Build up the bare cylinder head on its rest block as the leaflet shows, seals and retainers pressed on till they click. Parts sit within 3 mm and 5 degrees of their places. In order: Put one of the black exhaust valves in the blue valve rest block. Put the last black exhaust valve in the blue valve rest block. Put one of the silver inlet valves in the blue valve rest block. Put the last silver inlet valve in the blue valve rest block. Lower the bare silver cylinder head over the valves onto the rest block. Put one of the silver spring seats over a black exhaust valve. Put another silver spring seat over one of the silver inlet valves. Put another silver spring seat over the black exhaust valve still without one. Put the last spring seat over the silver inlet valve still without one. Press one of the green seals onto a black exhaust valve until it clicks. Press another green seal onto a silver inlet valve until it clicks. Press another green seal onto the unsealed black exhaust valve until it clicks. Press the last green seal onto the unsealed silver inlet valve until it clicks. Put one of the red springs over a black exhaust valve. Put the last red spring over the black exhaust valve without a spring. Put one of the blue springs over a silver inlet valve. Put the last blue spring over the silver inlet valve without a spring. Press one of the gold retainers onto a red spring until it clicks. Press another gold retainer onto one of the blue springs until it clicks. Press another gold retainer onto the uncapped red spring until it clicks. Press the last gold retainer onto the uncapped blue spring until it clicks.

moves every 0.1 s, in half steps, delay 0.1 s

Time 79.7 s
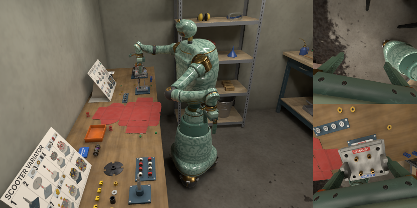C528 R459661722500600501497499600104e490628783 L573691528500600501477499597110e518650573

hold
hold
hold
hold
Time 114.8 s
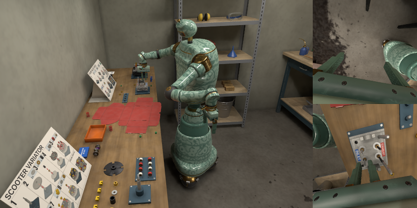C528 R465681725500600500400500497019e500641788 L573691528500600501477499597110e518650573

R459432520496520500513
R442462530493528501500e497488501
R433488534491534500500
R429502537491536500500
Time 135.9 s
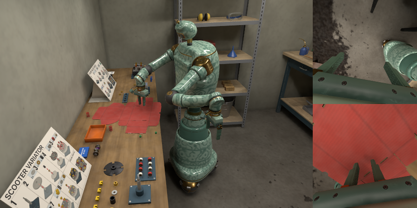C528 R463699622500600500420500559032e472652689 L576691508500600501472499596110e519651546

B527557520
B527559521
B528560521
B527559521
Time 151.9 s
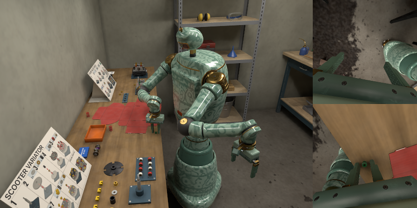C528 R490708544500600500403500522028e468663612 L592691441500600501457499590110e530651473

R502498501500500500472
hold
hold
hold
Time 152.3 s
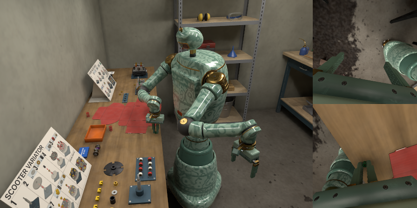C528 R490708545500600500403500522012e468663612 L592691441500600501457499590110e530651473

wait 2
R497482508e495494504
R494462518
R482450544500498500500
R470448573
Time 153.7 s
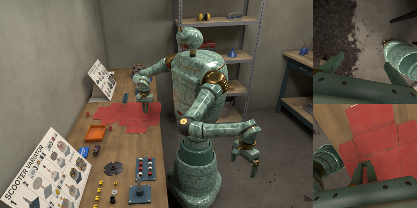C528 R471689589500600499401500516012e460648660 L592691441500600501457499590110e530650473

R457484603502494501500e541468611
R456484602
R456486602502496501500
R457486603500496500500
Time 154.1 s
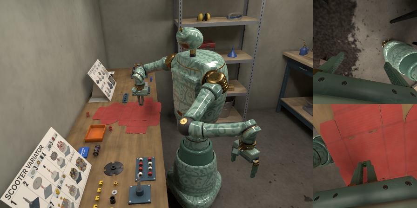C528 R463686608500600500401500513012e467643677 L592691441500600501457499590110e530650473

R460484603500496500500
R463482605502496501500
R472482607500494503500
R481484608500494503500
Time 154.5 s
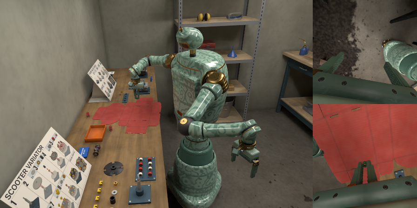C528 R455683630500600500401500510012e480628695 L592691441500600501457499590110e530650473

R491484611502494501500
R500484610
R508482609500496500500
R515482609500494500500e586422512
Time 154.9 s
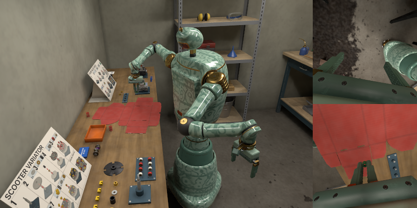C528 R454679656500600500400500506012e500598705 L592691441500600501457499590110e530651473

R518484612502494501500
R520484610502496501500
R520484610502496501500
R520484610500494500500
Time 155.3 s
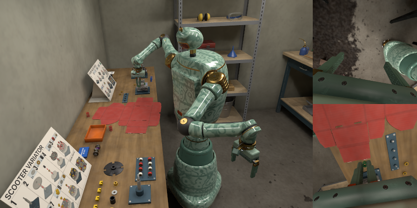C528 R458676676499600500400499504012e513590706 L592691441500600501457499590110e530650473

R520484610501494498500
R518486612503496500500e549500502
R518490612503496500500
R520494610502494501500
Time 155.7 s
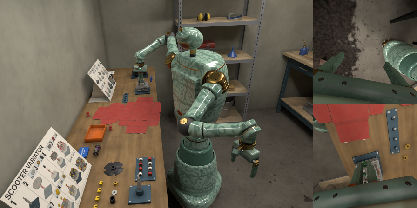C528 R462673699500600500400500500012e525586706 L592691441500600501457499590110e530651473

R520500610
R518506602503496500500
R512516574503496500500
R506522545
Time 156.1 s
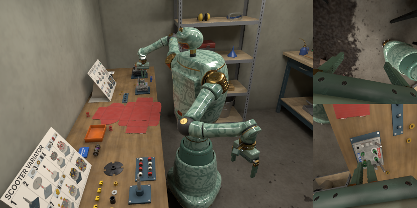C528 R466674721499600500400499497012e531589707 L592691441500600501457499590110e530650473

R503516520
hold
hold
hold
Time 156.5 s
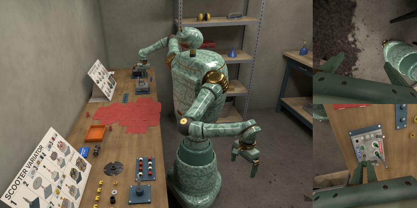C528 R466676724499600500400499496012e531592708 L592691441500600501457499590110e530650473

R498510499
R498520499
R498522499
R498518499
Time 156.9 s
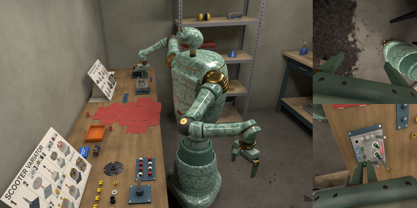C528 R466680724500600500400500496012e530593709 L592691441500600501457499590110e530651473

R501512498
hold
hold
hold
R500516500
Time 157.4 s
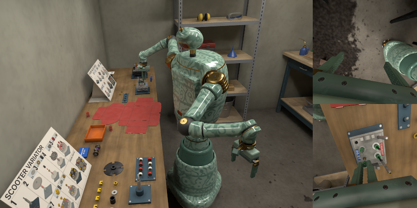C528 R466681724499600500400500496012e529593709 L592691441500600501457499590110e530651473

R500532500
R500538500
R500534500
R500528500
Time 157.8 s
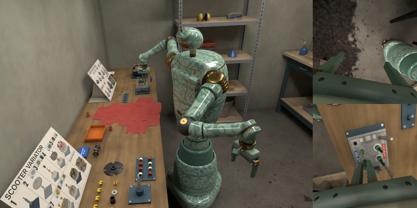C528 R466688724500600500400500496012e527596710 L592691441500600501457499590110e530651473

R500522500
R500522500
hold
hold
R500514500e500512503
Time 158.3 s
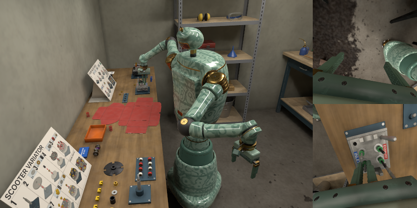C528 R466689724499600501400499497012e527597710 L593691440500600501457499590110e530651473

R500508500
R500500500
R500494500
hold
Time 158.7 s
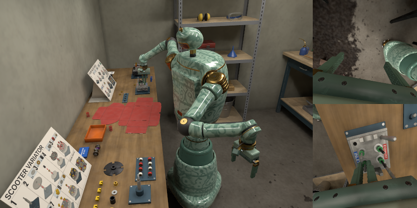C528 R466689724500600500400500496012e527597710 L592691441500600501457499590110e530651473

hold
hold
R500494500500500500510
R500494500500500500508
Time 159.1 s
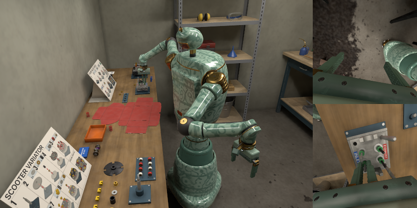C528 R466689724500600500400500496012e527597710 L592691441500600501457499590110e530650473

hold
hold
hold
hold
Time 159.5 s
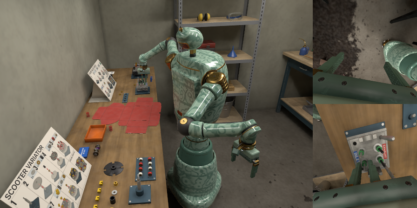C528 R466688724500600500400500496020e527597710 L592691441500600501457499590110e530650473

hold
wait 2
R501478498
R501452498
R499422494
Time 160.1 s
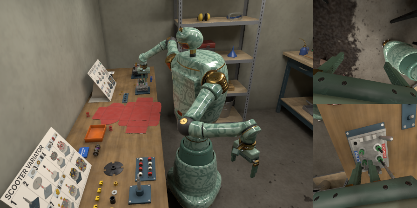C528 R466683724500600500400500496020e529595709 L592691441500600501457499590110e530651473

R495408484500504500500
R486428449498514499500
R475462413498524499519
R466490392498528499500
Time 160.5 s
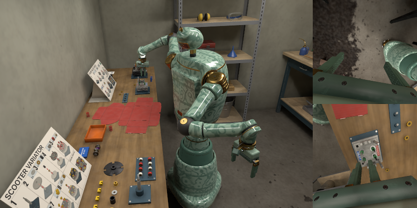C528 R463669714500600501400500506020e529586706 L592691441500600501457499590110e530651473

R464502388497530500500
R467510387497530500500
R467514387497530500500e444500495
R466516386497530500500
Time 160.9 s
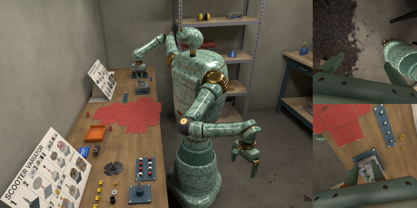C528 R456670691500600501404500527039e519583704 L592691441500600501457499590110e530651473

R466516389497530500500
R468518390498530499500
R468518390498530499500
R466520389497530500500e420560497
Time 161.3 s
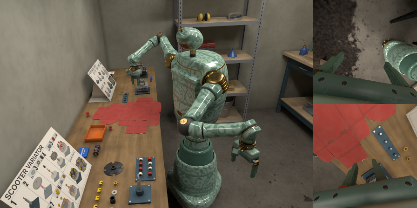C528 R449674668500600501412500547039e503587703 L592691441500600501457499590110e530651473

R469518391497528500500
R473516407497526500500
R478514423498522499500
R481510433498520499500e457674487
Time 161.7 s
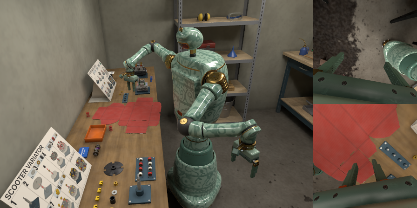C528 R443677650500600501421500561039e491601702 L592691441500600501457499590110e530651473

R477512428498524499500e453700457
R468514406499528502500e436666422
R463516387500528503500e424610402
R464516385502528501500e426564399
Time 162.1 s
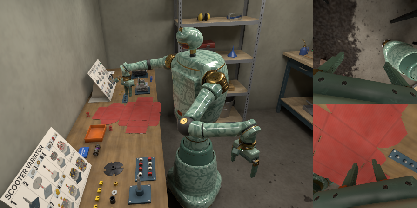C528 R438681633500600499433501574039e480637694 L592691441500600501457499590110e530651473

R467516387500528500500e433544399
R468516390500530500500e442532401
R466518389500530500500e447524397
R465516391499530502500e457518397
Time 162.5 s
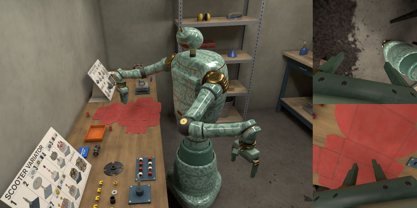C528 R430685610501600500449500586039e466648672 L592691441500600501457499590110e530651473

R466516389499530502500e465516393
R466516392499530502500e473512389
R466518392499530502500e480508387
R465518391499530502500e487504385
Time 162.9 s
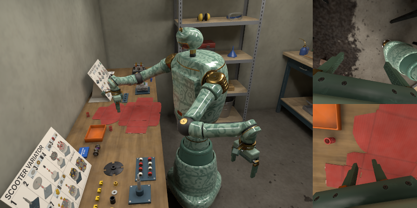C528 R423688587500600500469500595039e458651650 L592691441500600501457499590110e530651473

R465518391499530502500e494498382
R464518395499530502500
R470514410499524502500
R478510436500518503500
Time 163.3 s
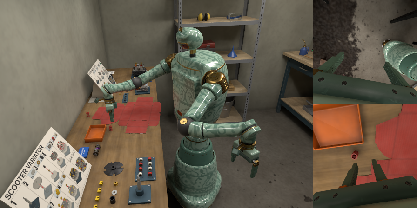C528 R416693564501600501490499599039e457650624 L592691441500600501457499590110e530651473

R487506465499510504500
R491502488498506503500
hold
hold
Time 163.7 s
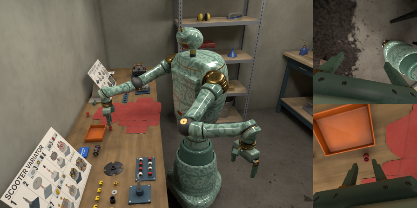C528 R414694557500600500497500600039e458648614 L592691441500600501457499590110e530651473

hold
hold
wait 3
R499514504500500500496
R500528507
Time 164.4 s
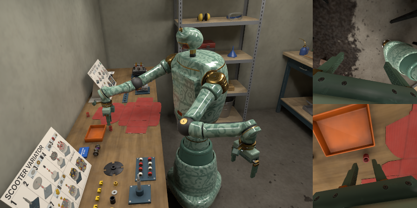C528 R414694557500600500497500600039e458648614 L592691441500600501457499590110e530651473

R502536507
R502538504
R500536503
R500530500
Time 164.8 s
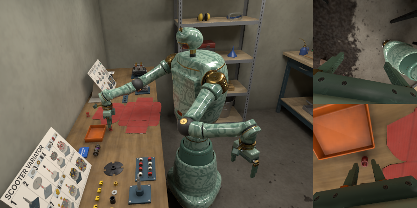C528 R414701558500600500497500600035e459651615 L592691441500600501457499590110e530651473

R500516500
hold
hold
R502498501500500500466
